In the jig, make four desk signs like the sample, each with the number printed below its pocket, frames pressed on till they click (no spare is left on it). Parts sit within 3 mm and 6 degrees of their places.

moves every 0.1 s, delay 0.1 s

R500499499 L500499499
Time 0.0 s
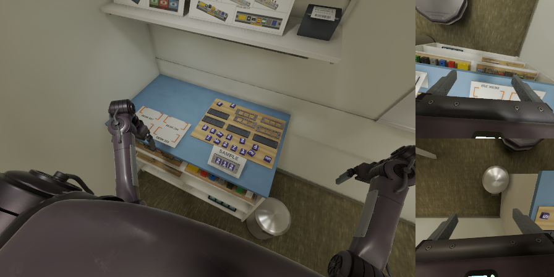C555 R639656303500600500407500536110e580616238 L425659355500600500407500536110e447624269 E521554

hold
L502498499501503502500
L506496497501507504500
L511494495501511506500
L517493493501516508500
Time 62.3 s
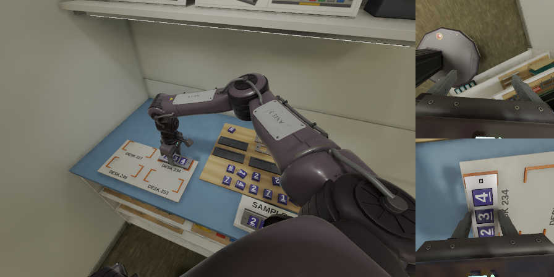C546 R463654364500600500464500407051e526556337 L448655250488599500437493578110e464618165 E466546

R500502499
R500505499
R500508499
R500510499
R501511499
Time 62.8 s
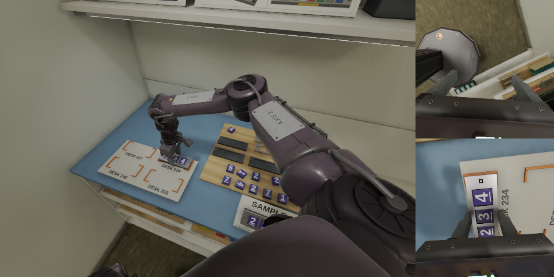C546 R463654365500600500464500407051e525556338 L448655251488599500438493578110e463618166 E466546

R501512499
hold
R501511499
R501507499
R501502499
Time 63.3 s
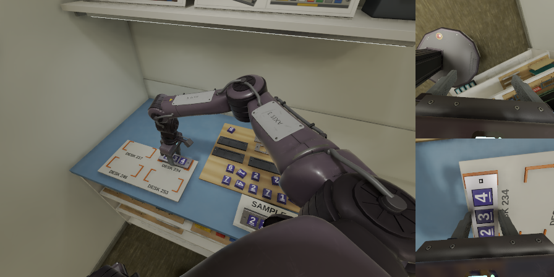C546 R462655365500600500464500407051e524556338 L447656251488599500438493578110e463618167 E466546

R501499499
R501497499
R501496499
hold
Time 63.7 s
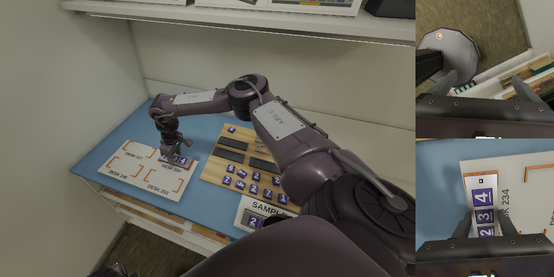C546 R463654364500600500464500407051e526556337 L448655250488599500437493578110e464618165 E466546

hold
hold
hold
R500500499
R500501498500500500510
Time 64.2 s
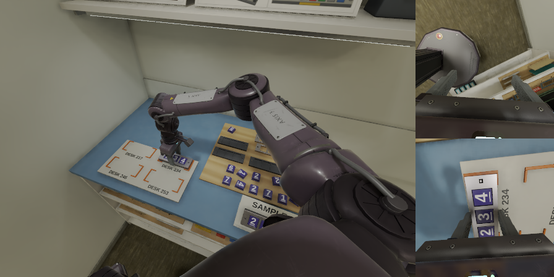C546 R463654364500600500464500407051e526556337 L448655250488599500438493578110e464618165 E466546

R501501498500500500508
hold
hold
R500498499
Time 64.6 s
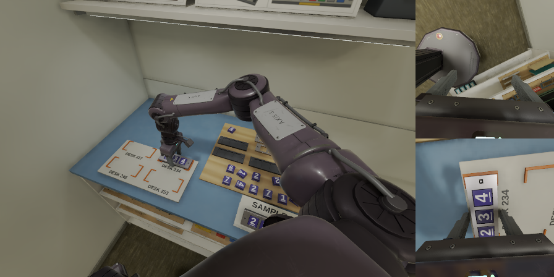C546 R463654364500600500464500407061e526556337 L448655250488599500437493578110e464618165 E466546

R500493499
R501488499
R503486500
R507488502500500500504
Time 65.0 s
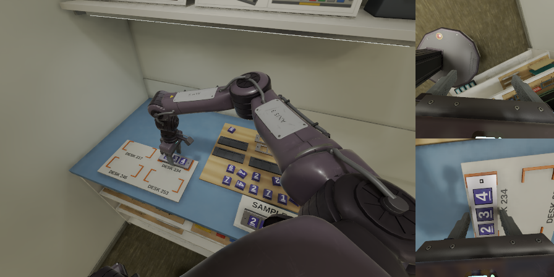C546 R463651364500600500464500407059e527555337 L448655250488599500438493578110e464618165 E466546

R518490506
R531491511
R543493517e534492505
R553497520e540493503
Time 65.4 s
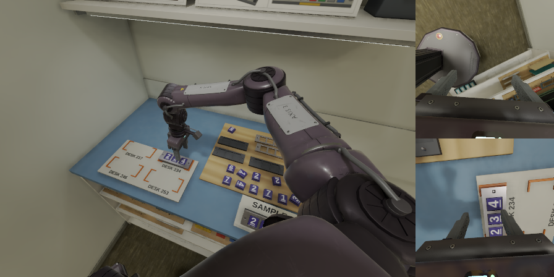C546 R473647368500600500464500407063e535552339 L448655250489599500437493578110e464618165 E466546

R558498521e541494500
R559499522
R558499523
R558500522
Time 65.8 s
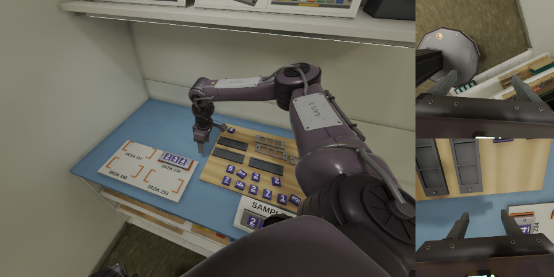C546 R499647378499600500464500407063e553550339 L448656250488599500437493578110e463618165 E466546

R557500521
R555502521
R546502518
R535502513e509499497
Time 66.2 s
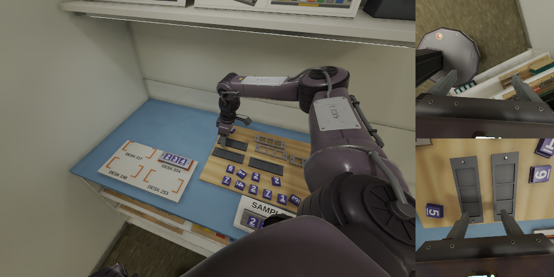C546 R523648388499600500464499407063e566550336 L448656250488599500438493578110e463618165 E466546

R521502507
R510500503
hold
hold
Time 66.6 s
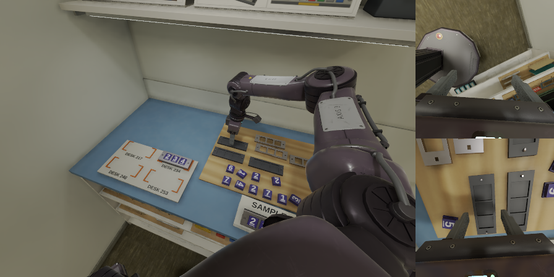C546 R532648392500600500464500407063e569550335 L448655250488599500437493578110e463618165 E466546

hold
hold
hold
R499499498
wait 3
R500507499
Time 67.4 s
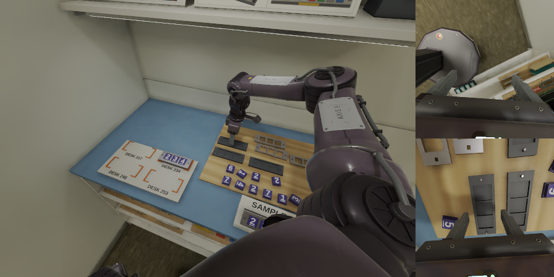C546 R531649391500600500464500407063e570550335 L448656250488599500437493578110e463618165 E466546

R500515499
R500517499
R500515499
R500510498
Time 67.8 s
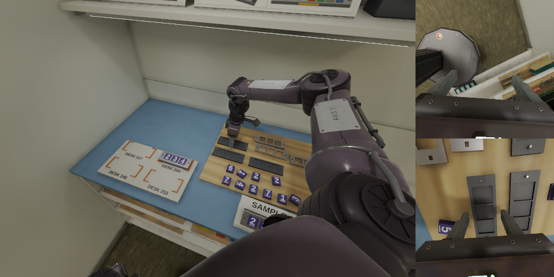C546 R531654392500600500464500407063e568552335 L448656250488599500438493578110e463618165 E466546

R500505499
R500502499
hold
hold
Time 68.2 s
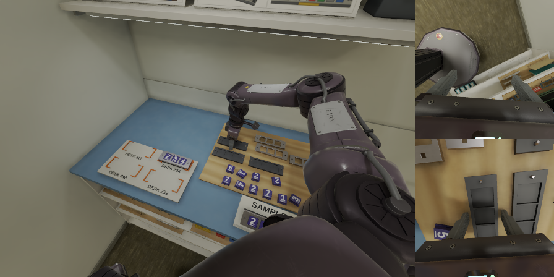C546 R531658392500600500464500407063e567554335 L448656250488599500437493578110e463618165 E466546

R500499498500500500460
R500499498500500500460
R500499499500500500460
hold
R500498499500500500460
R500498498501500500490
